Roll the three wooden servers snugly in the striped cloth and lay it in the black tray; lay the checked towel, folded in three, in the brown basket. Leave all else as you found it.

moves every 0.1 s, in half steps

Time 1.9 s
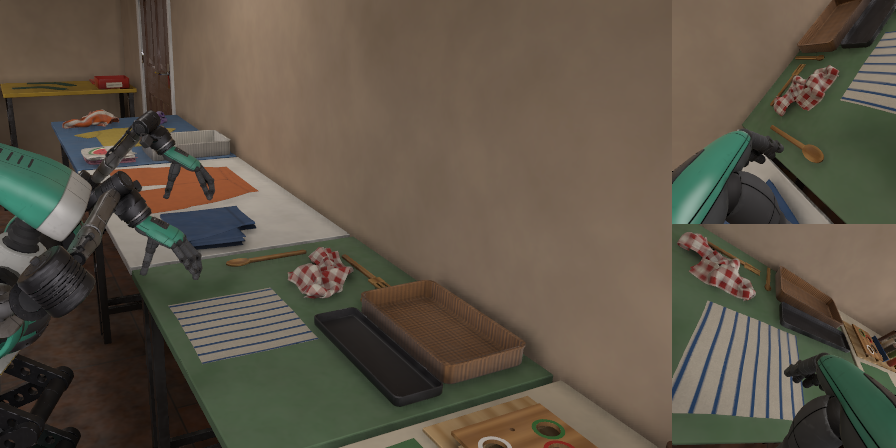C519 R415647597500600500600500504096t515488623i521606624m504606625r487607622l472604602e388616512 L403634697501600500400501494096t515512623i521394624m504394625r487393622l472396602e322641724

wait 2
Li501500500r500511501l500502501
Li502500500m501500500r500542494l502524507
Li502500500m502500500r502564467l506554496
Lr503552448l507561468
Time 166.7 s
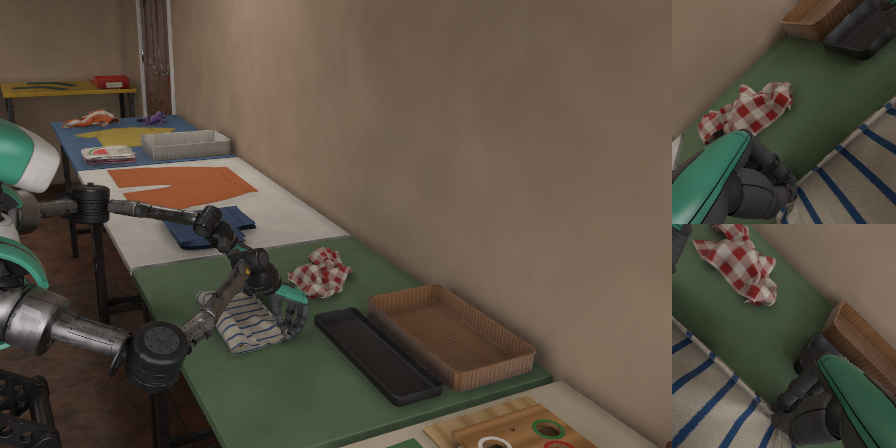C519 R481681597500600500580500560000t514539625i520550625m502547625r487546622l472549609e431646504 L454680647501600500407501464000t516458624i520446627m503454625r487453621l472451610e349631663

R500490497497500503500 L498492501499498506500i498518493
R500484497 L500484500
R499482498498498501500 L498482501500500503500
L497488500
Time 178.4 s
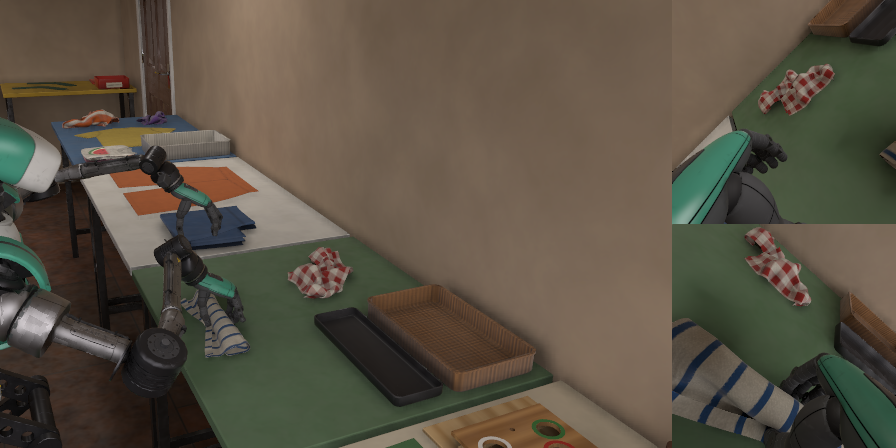C519 R440681605500600500589500546029t515521625i521564626m504565625r488564622l472590609e427653511 L415650670499600500405500469072t515497625i521410625m504410625r487409622l472408608e310620675

Rt500505500i500494500m500495500r500495500
Rt500506500i500493500m500495500r500495500
Rt500506500i500493500m500495500r500495500
Rt500506500i500493500m500494500r500495500
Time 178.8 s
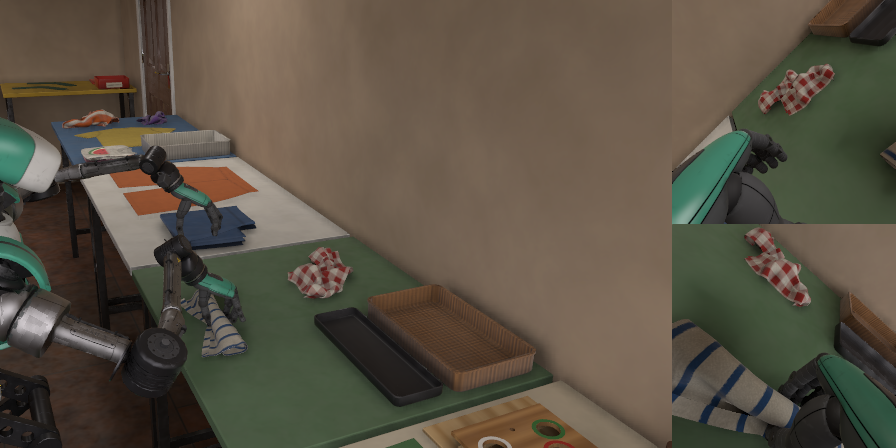C519 R440681605500600500589500546019t515525625i521558627m504560626r488558622l472590609e427653511 L415650670499600500405500469072t515497625i521410625m504410625r487409622l472408608e310620675

Rt500507500i500492499m500494500r500495500
Rt500503499i500490498m500493499r500495500
Ri499494498m500493499r500494500
Rm500493499r500493499
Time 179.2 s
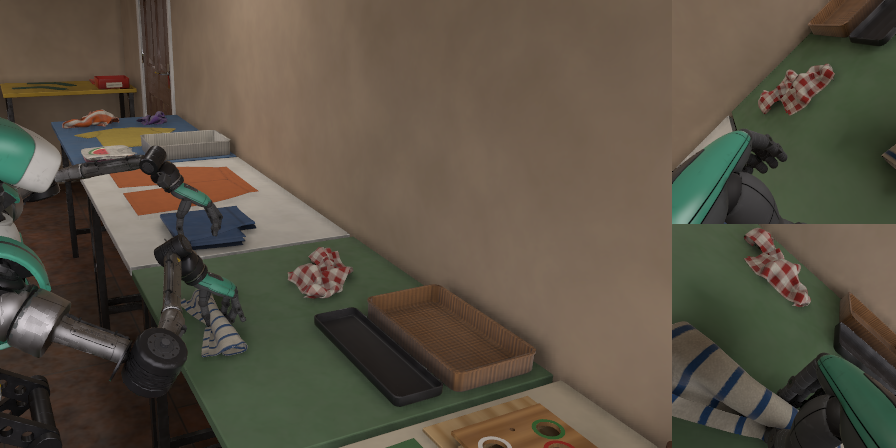C519 R440681605500600500589500546017t515522625i522554627m504554626r487553623l472590609e427653511 L415650670499600500405500469072t515497625i521410625m504410625r487409622l472408608e310620675

Rm500493499r500493499
Rt500505499m501495499
Rt500510498i500494498m501498498
Rt500515497i500492498m501497498
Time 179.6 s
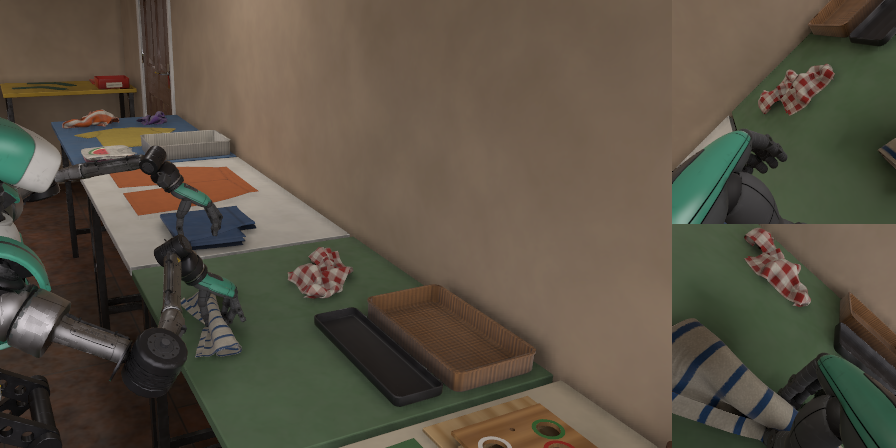C519 R440681605500600500589500546017t516521625i521553626m504552626r487549623l472590609e427653511 L415650670499600500405500469072t515497625i521410625m504410625r487409622l472408608e310620675

Rt500518496i499491497m500497497
hold
Rr501496498
hold
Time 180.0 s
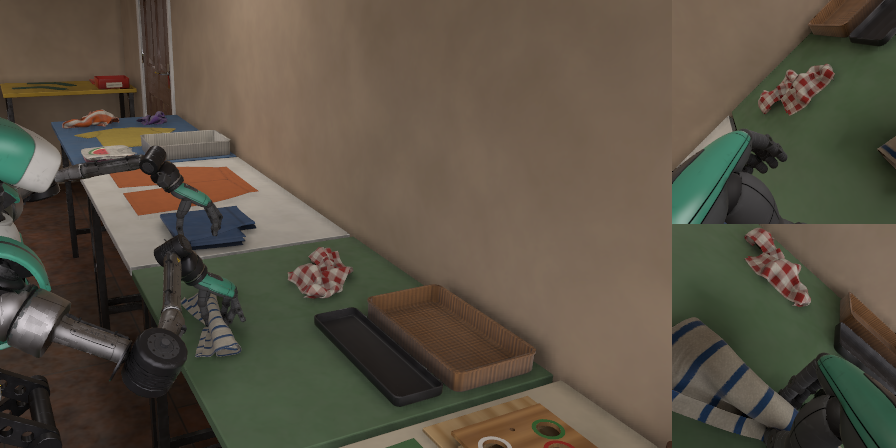C519 R440681605500600500589500546016t516521625i520554626m504552625r487549623l472590609e427653511 L415650670499600500405500469072t515497625i521410625m504410625r487409622l472408608e310620675

hold
hold
hold
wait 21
R500484500
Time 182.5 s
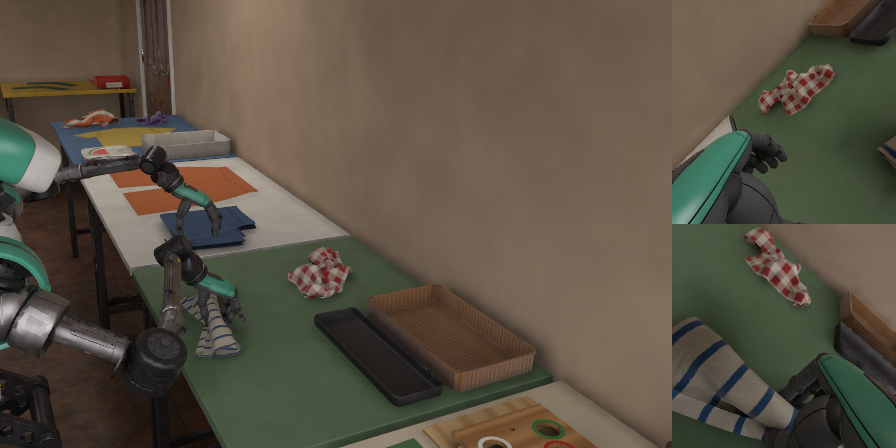C519 R440681605500600500589500546016t516521625i520554626m504552625r487549623l472590609e427653511 L415650670499600500405500469072t515497625i521410625m504410625r487409622l472408608e310620675

R500466500
R500450500
R503446497r501497499
R515448493
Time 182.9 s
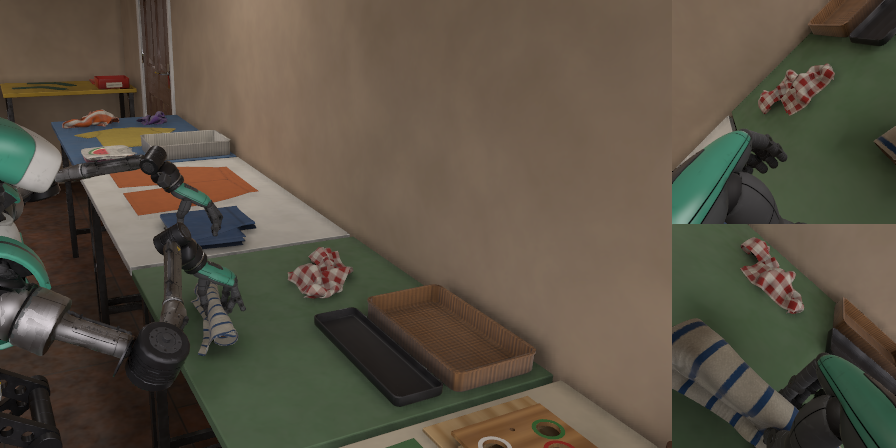C519 R440674605500600500589500546016t516521625i520554626m504551625r487549622l472590609e428650512 L415650670499600500405500469072t515497625i521410625m504410625r487409622l472408608e310620675

R530456486
R553468477500498500500
R574480470500496500500
R584486467500494500500
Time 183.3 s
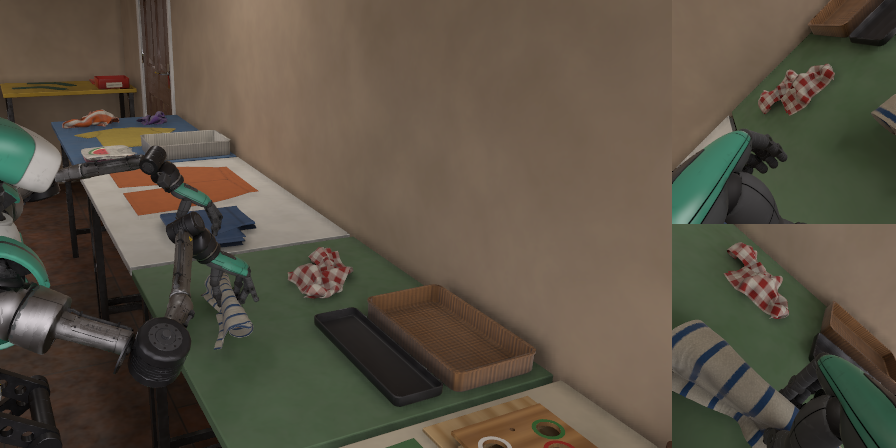C519 R451666600500600500588500547016t516521625i520554626m504551625r488549622l472590609e430647509 L415650670500600500405500469072t515497625i521410625m504410625r487409622l472408608e310620675

R587488464e508482460
R586492463502496499500
R586492463502496499500
R586492466500496500500
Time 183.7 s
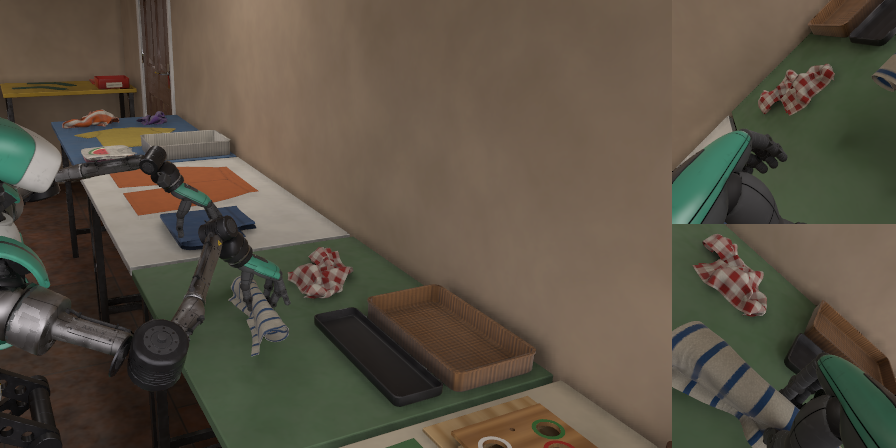C519 R469664593500600500586500550016t516521625i520554626m504551625r488549623l472590609e431644501 L415650670499600500405500469072t515497625i521410625m504410625r487409622l472408608e310620675

R586490466500496500500
R586492466500496500500
R586492466502496499500
R587490464502496499500
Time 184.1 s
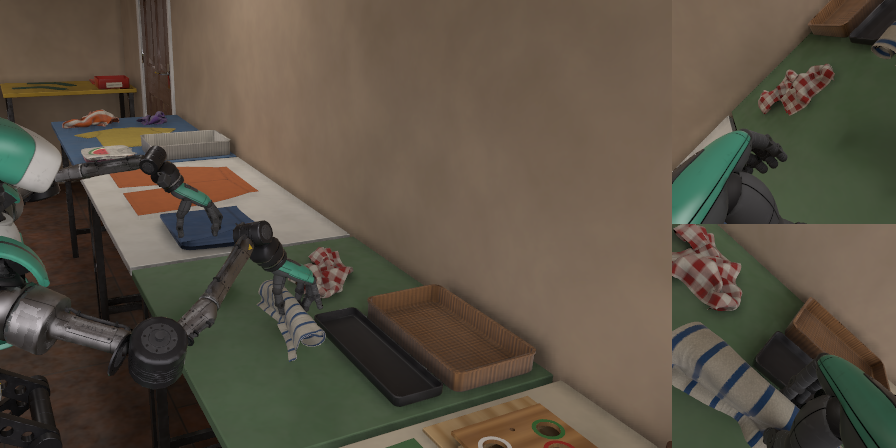C519 R487663585499600500585501553016t516521625i520554626m504551625r488549623l472590609e432641499 L415650670499600500405500469072t515497625i521410625m504410625r487409622l472408608e310620675

R586490463500496497500
R584490464500496497500
R584492467500496500500
R584492467500496500500
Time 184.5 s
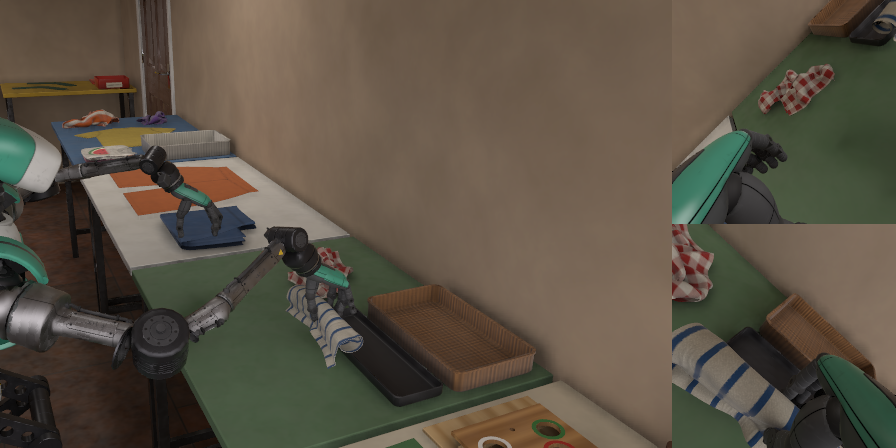C519 R505661578499600500583500556016t516521625i520554626m504551625r488549623l472590609e433638502 L415650670499600500405500469072t515497625i521410625m504410625r487409622l472408608e310620675

R581490467500496497500
R565492472500496497500
R549494481
R525496490
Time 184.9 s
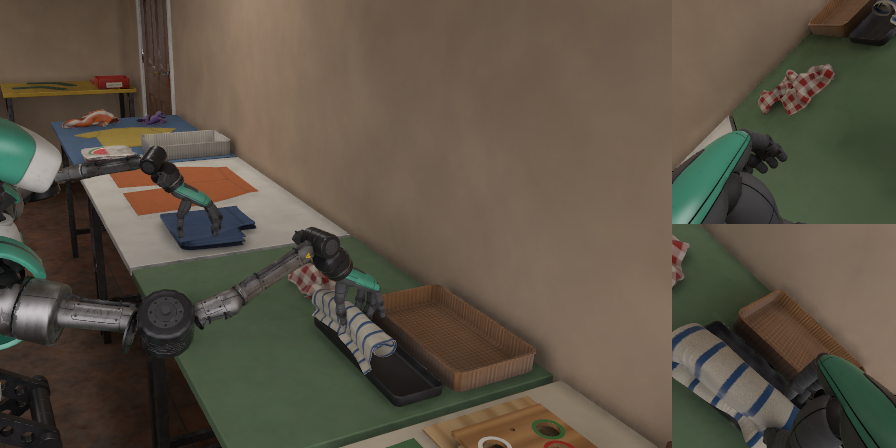C519 R519660572500600500582500558016t516521625i520554626m504551625r488549623l472590609e434632509 L415650670499600500405500469072t515497625i521410625m504410625r487409622l472408608e310620675

R509496498
hold
hold
hold
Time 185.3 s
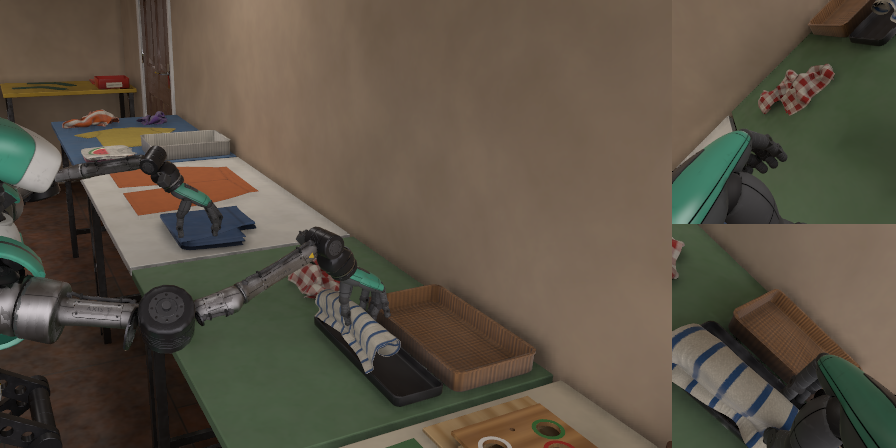C519 R520660571500600500582500558016t516522625i520554626m504551625r488549623l472590609e434631509 L415650670499600500405500469072t515497625i521410625m504410625r487409622l472408608e310620675

hold
hold
R497498500
hold
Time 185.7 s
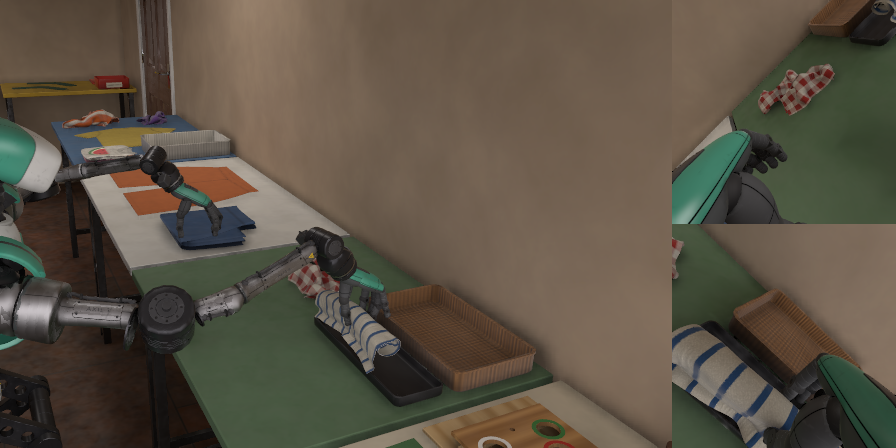C519 R520660571500600500582500558016t516522625i520554626m504551625r488549623l472590609e434631509 L415650670499600500405500469072t515497625i521410625m504410625r487409622l472408608e310620675

R499498498
hold
hold
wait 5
B502500500
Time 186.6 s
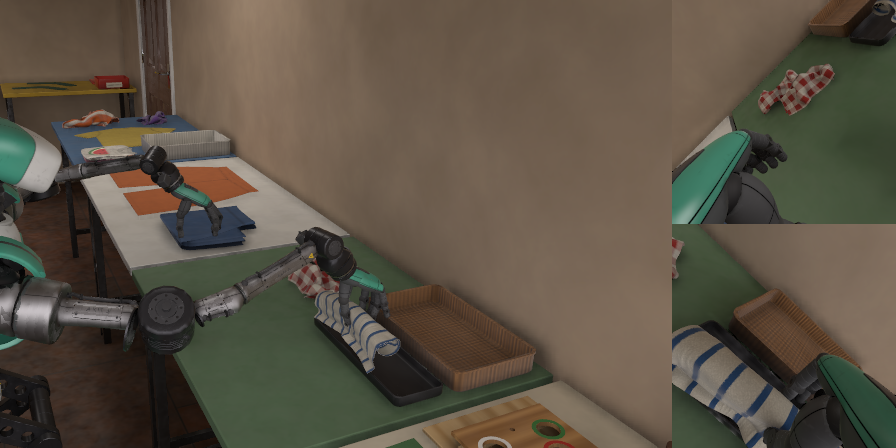C519 R520660571500600500582500558016t516522625i520554626m504551625r488549623l472590609e434631509 L415650670499600500405500469072t515497625i521410625m504410625r487409622l472408608e310620675

B508500500
B517499499
B524499498
B529498498
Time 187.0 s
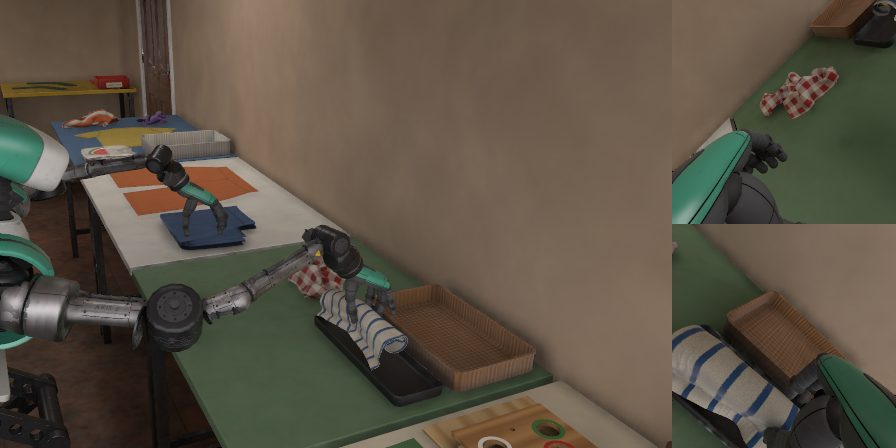C519 R523659573501600500582499558016t516522625i520554626m504551625r488549622l472590609e440631511 L419649672500600501405500469072t515497625i521410625m504410625r487409622l472408608e316620677

B530498498
B529498499
B525499499
B519499499
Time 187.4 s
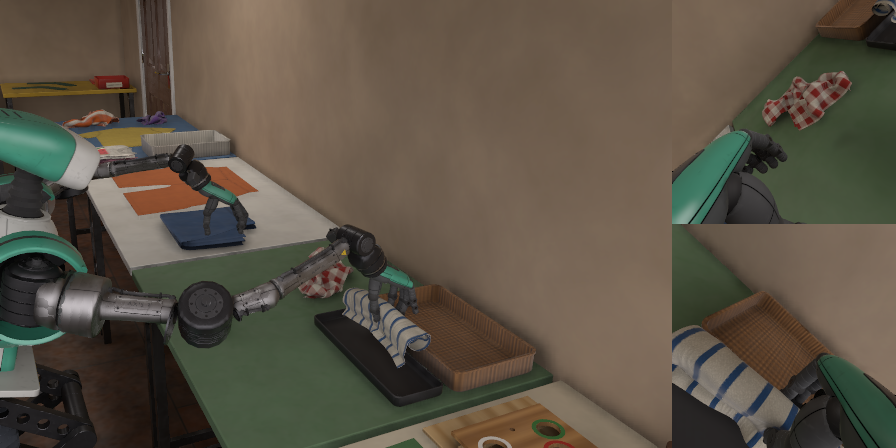C519 R537660578500600500582500557016t516522625i520554626m504551625r488549623l472590609e450631516 L433650677499600500405499470072t515497625i521410625m504410625r487409622l472408608e327620682

B511500499
hold
hold
hold
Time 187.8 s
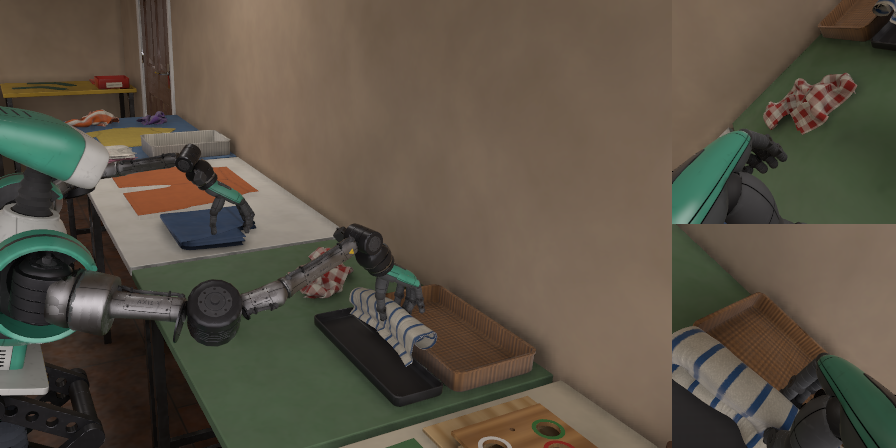C519 R539660579500600500582500557016t516522625i520554626m504551625r488549622l472590609e453631517 L435650678499600500405499470072t515497625i521410625m504410625r487409622l472408608e330620683

hold
hold
hold
hold
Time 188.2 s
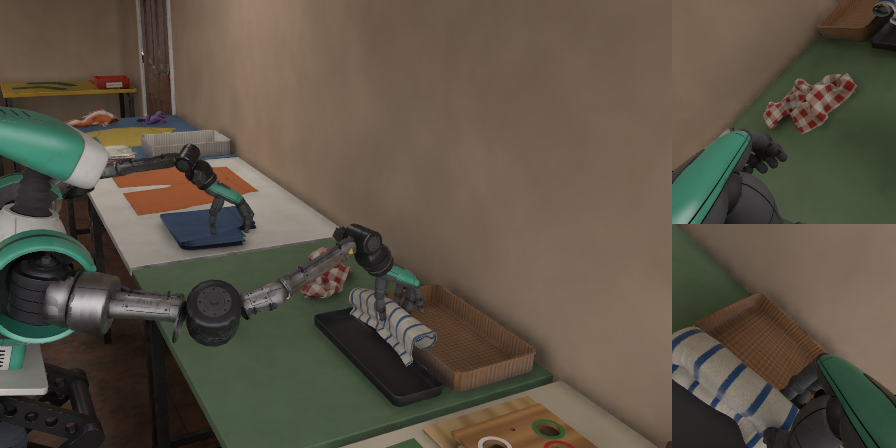C519 R539660579500600500582500557016t516522625i520554626m504551625r488549622l472590609e453631517 L435650678499600500405499470072t515497625i521410625m504410625r487409622l472408608e330620683

hold
hold
hold
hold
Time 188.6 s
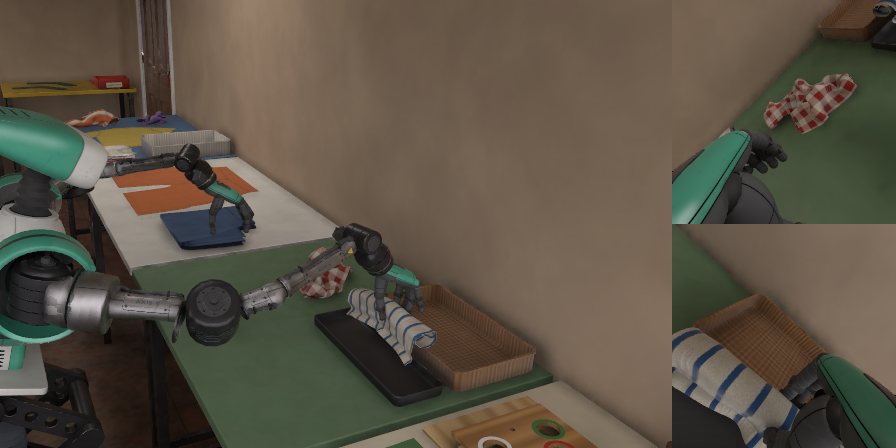C519 R539660579500600500582500557016t516522625i520554626m504551625r488549622l472590609e453631517 L435650678499600500405500470072t515497625i521410625m504410625r487409622l472408608e330620683

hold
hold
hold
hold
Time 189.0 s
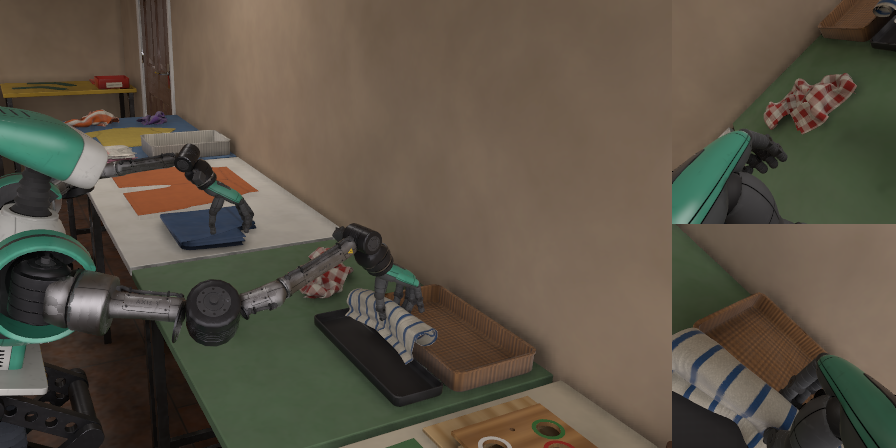C519 R539660578500600500582500557016t516522625i520554626m504551625r488549623l472590609e453631517 L435650678499600500405500470072t515497625i521410625m504410625r487409622l472408608e330620683

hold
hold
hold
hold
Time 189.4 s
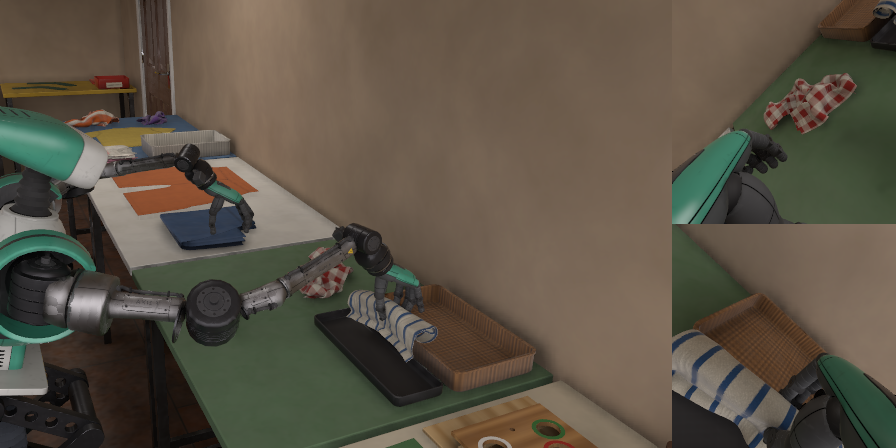C519 R539660579500600500582500557016t516522625i520554626m504551625r488549623l472590609e453631517 L435650678499600500405500470072t515497625i521410625m504410625r487409622l472408608e330620683

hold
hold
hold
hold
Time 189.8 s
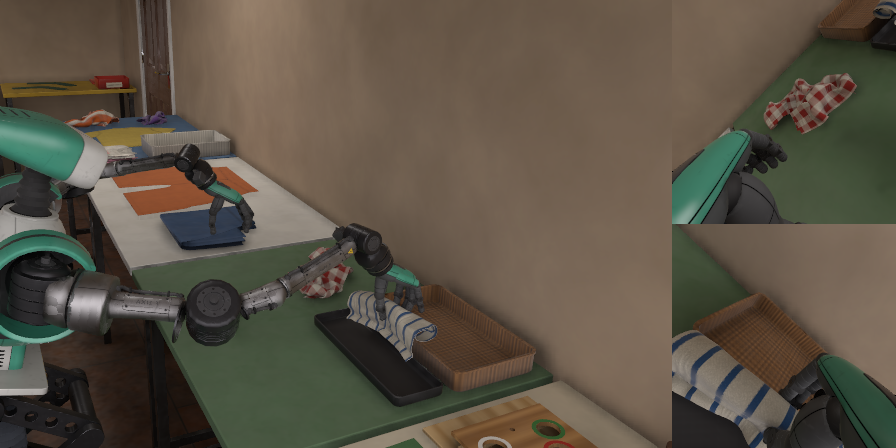C519 R539660578500600500582500557016t516522625i520554626m504551625r488549623l472590609e453631517 L435650678499600500405500470072t515497625i521410625m504410625r487409622l472408608e330620683

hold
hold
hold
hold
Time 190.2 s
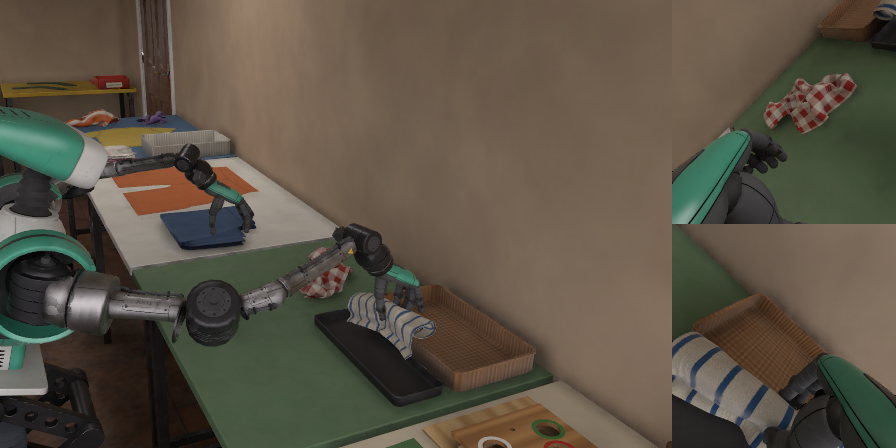C519 R539660578500600500582500557016t516522625i520554626m504551625r487549623l472590609e453631517 L435650678499600500405500470072t515497625i521410625m504410625r487409622l472408608e330620683

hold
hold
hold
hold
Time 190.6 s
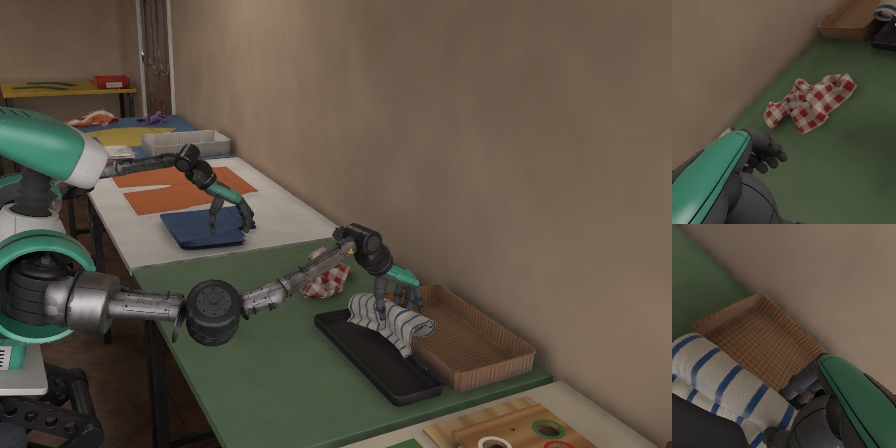C519 R539660578500600500582500557016t516522625i520554626m504551625r487549623l472590609e453631517 L435650678499600500405500470072t515497625i521410625m504410625r487409622l472408608e330620683

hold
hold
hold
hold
